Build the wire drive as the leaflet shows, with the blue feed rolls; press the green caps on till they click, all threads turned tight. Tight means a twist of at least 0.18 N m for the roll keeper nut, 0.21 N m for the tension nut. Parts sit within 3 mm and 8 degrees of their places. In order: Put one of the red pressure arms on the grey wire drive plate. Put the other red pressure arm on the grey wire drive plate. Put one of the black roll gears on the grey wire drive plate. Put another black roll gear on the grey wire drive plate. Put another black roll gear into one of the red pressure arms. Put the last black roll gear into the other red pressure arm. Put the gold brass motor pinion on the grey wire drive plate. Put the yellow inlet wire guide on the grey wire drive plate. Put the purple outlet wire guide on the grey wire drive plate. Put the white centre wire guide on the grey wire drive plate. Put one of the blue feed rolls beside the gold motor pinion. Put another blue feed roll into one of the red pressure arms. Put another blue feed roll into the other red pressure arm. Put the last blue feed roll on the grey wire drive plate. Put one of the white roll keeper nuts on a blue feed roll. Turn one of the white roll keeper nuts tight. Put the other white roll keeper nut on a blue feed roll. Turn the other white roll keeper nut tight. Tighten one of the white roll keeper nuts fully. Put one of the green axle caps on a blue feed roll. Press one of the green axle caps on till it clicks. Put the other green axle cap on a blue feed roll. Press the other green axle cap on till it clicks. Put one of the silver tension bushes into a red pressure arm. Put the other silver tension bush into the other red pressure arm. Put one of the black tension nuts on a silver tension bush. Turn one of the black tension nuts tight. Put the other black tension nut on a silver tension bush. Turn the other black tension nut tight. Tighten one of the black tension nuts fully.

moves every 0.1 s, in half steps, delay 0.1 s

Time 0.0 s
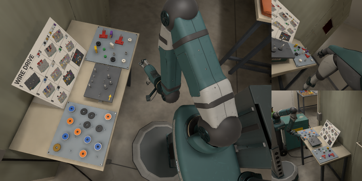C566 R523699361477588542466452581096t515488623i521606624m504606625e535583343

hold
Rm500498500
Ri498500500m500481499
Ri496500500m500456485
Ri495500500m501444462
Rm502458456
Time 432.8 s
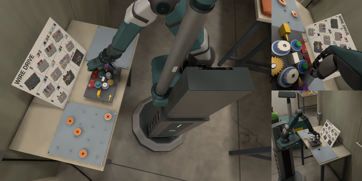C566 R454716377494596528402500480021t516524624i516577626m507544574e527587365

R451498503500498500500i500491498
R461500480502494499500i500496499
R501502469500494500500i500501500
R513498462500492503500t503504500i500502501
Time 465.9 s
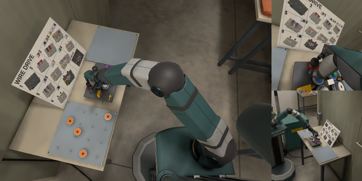C566 R449716350487599489434500575022t516523624i515577626m506544574e528601301

R467500542i501492499
R465502510500498500500i500499500
R475498479501494502500i500502500
R470498475501494502500t504505500
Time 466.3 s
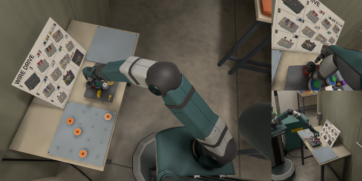C566 R446716355488599488435501576023t511518624i515569625m506543574e526605304

R467500478500494500500t506506500
R500500464t507509500
R535500460t505510499
R537498489501502502500t501503500
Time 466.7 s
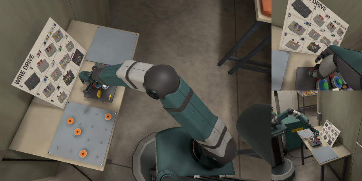C566 R444716348488599488431501573020t516523625i515571625m506544574e525604301

R526500523500506500500t499499500
R535502528499508498500t498498500i499494499
R536500525500508500500t498498500i499492499
R501498537i500490499
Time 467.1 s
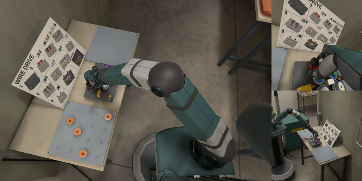C566 R449716350487599489434500575022t516523625i515578626m506544574e528601301

R467500542i500492499
R465502510499498498500i500499500
R475498479500494500500i500502500
R469498474501494502500
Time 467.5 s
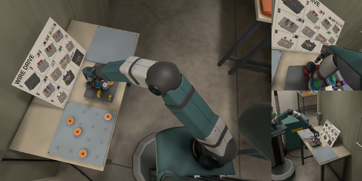C566 R446716355488599488434501575023t510518624i515569625m506543574e526605304

R469500476501494502500t507506500
R501500466500496500500t508509499
R533500461t505510499
R535498490500502500500t501503499
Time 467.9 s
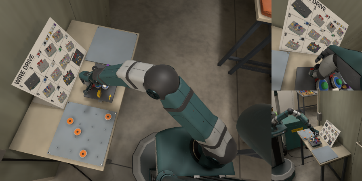C566 R443717349488599488431500573021t516521625i515571625m506544574e525604301

R525498521500506500500t498499500
R534502527500508500500
R541500519500506500500i499493499
R515498519499504498500i499491499
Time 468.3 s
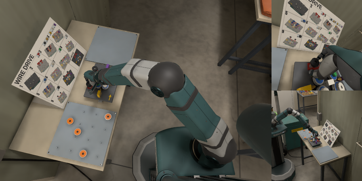C566 R450716351487599489434500575022t516523624i515578626m506544574e528601301

R487500523i500490499
R485502517
Ri501500500
R503498500501500502500i501503500
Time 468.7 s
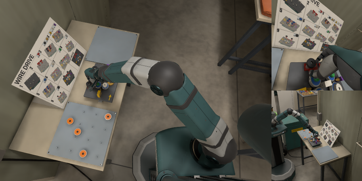C566 R449716354488599489435501576018t515523624i515568625m506543574e528603303

Ri500503500
hold
hold
R491498515500502500500
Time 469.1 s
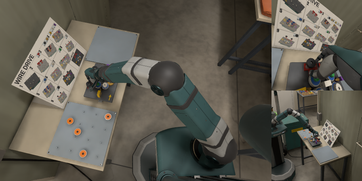C566 R449716354487599489435500576019t515523624i515571625m506544574e528602303

R481498525
R480500503500498500500
R480500475500494500500
R469498471500494500500
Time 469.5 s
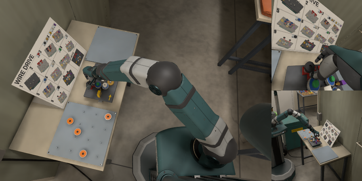C566 R446716355487599489434500576022t510520624i515571625m506544574e526605304

R463500476500494500500t507504500
R491500466501494502500t508508500
R530500458t506510500
R538498483500502500500t501504500
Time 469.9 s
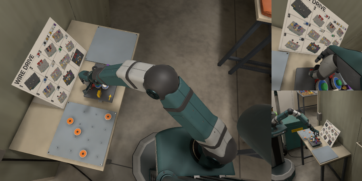C566 R443716348488599489431500572020t516522624i515571625m506544574e525604301

R525498519500506500500t499500500
R532502528499508498500t498498500
R541500523499508498500i499493500
R512498534500506500500t499499500i500491500
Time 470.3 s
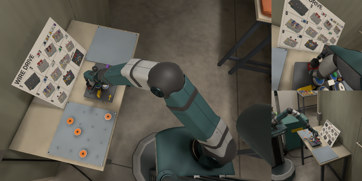C566 R450716351487599489434500575022t516523624i515577626m506544574e527601301

R469500545i500491499
R462504517499498498500i500498500
R475502481500494500500i500501500
R472496474501494502500i500502500
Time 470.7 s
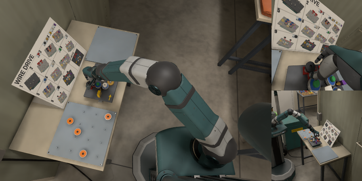C566 R446716356488599488435501576022t512519625i515569625m506543574e526605304

R465498479501494502500t506505500
R492500468500496500500t507508500i500501500
R530500458500498500500t505511499
R538498483501502502500t501505499
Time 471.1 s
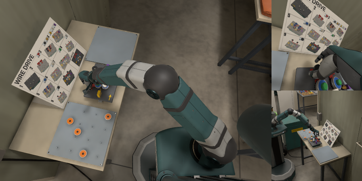C566 R443716348488599488431500573020t516522625i515571625m506544574e525604301

R526498517500506500500t499500500
R532502528499508498500t498498500
R540500525499508498500i499492499
R510498533i500491499
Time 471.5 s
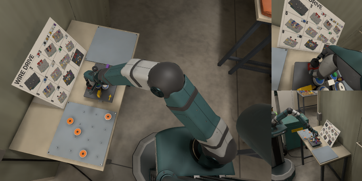C566 R450716351487599489434500575022t516524624i515578626m506544574e527601301

R471500544500502500500i500491499
R464502519500500500500t500499500i500498499
R474500483500496500500i500501500
R470498472501494502500t503504500i500502500
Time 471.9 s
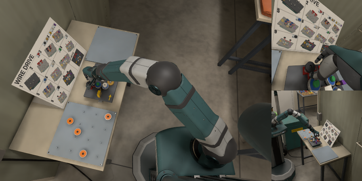C566 R446716355488599488435501576022t511519624i515569625m506543574e526604304

R465500479501494502500t506505500
R494500469500494500500t507508500i500501500
R530500458t505510499
R538498483501502502500t502504500
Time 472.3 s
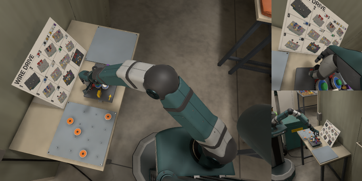C566 R443716348488599488431500573020t516522624i515571625m506544574e525604301

R526498517500506500500t499500500
R532502528499508498500t498498500
R540500525i499492499
R510498533500506500500i499491499
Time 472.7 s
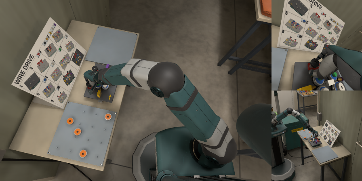C566 R450716351487599489434500575022t516523624i515577626m506544574e527601301

R471498544i500491499
R464502519499498498500i500498500
R475502481500494500500i500501500
R472498474501494502500t503504500
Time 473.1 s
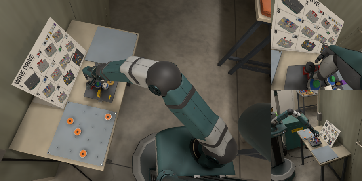C566 R446716355488599488434501575023t511519624i515569625m506543574e526604304

R464500480501494502500t506505500i500502500
R492500468500496500500t507508500
R530500458500498500500t505511499
R538498483t501504500
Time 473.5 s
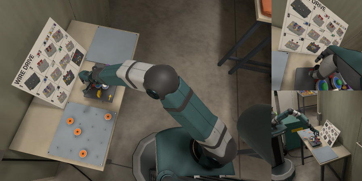C566 R443716348488599488431500573020t516522624i515571625m506544574e525604301

R526498517500506500500t499500500
R532502528499508498500t498498500i499494499
R540500525500508500500i500492500
R510498533500506500500i500491499
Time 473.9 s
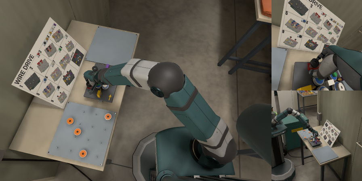C566 R450716351487599489434500575022t516523624i515577626m506544574e527601301

R471500544i501491499
R464504519499498498500i500498500
R474500483500494500500i500502500
R470496472501494502500
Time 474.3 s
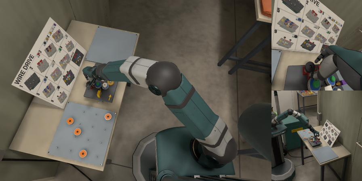C566 R446716355488599488434501575022t510519624i515569625m506543574e526605304

R464500477501494502500t507505500i500502500
R492500468t508508500
R530498458500498500500t506510499
R538498483500502500500t501504500
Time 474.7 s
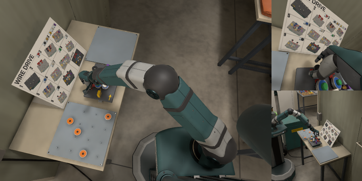C566 R443716348488599488431500573020t516522624i515571625m506544574e525604301

R525500519500506500500t499500500
R532502528499508498500t498498500i499495499
R541500523500506500500t498498500i499493499
R510500533500506500500i499491499
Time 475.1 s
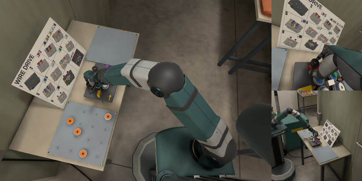C566 R450716351487599489434500575022t516523624i515578626m506544574e527601301

R469500545i500491499
R462502520499498498500i500498500
R476500483500494500500i500501500
R473498473501494502500t504505500
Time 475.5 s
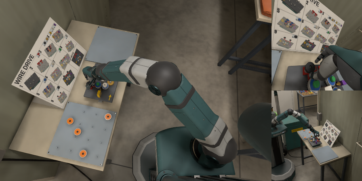C566 R446716355488599488434501576023t510518624i515569625m506543574e526605304

R464500477501494502500t506506500
R492500468500494500500t507508500
R530500458t505511499
R538498483501502502500t501504499
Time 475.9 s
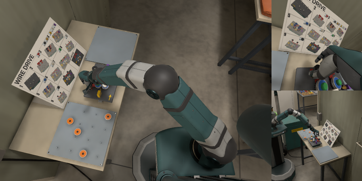C566 R442716349488599488431501573021t515521625i515571625m506544574e525604301

R526498517500506500500t499499500
R532502528499508498500
R543500522500508500500i500492499
R522498521t499499500i500491499
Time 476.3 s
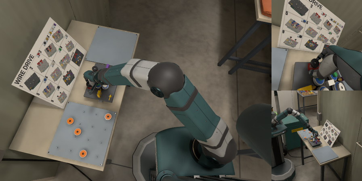C566 R450716351487599489434500575022t516523624i515578626m506544574e527601301

R489500522i500491499
R482502516i500494500
Ri500500501
Ri500503500
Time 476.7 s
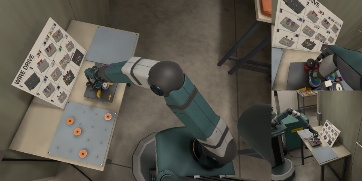C566 R449716354487599489435500576018t515523624i515568625m506543574e528602303

Ri500503500
R497502502
R490502516
R482500522500502500500
